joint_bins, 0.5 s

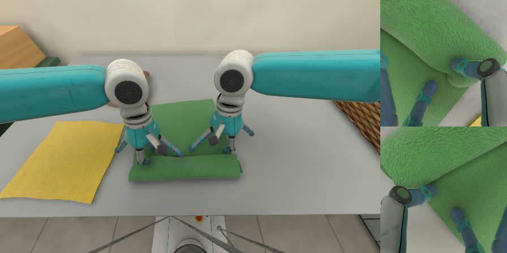R joints 44 21 -72 82 57 -84 51, 343 -97 33, -18 -5 -98, 94 28 -19, 28, tips 0 -20 124, 96 0 109, 0 21 123, -96 0 108. L joints 37 25 -68 91 53 -87 64, 311 115 32, -19 2 -98, -98 7 19, 28, tips 0 22 123, 91 0 113, 0 -20 123, -92 0 113. Torso joints 591. Base. Head 0 54. Camera 149 0 394, 58 0 -81, 0 -100 0

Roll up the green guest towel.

122 148 132 171 120 135 133 67 128 125 128 128 128 128 128 129 128 128 128 128 126 146 127 167 120 134 135 64 128 128 128 129 128 126 128 125 128 129 128 129 128 128 128 128 128 128
